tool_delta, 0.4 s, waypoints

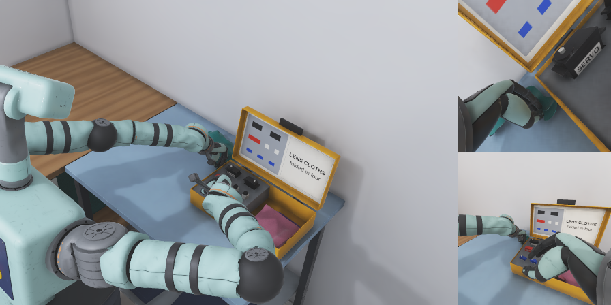R -9 909 907, -54 71 46, 65 0 76, 23, tips 13 26 104, 18 53 105, 3 70 105. L 26 1099 1207, 3 100 4, -69 5 -72, 1, tips 14 -33 102, 18 -45 103, 3 -48 104. Base. Camera 1910, 4 65 76, 100 -6 0

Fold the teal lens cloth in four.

R500500500500500500499t500500500i500500500m500499500 L500501501500500500503t500503501i500498501m500500500 B500500500
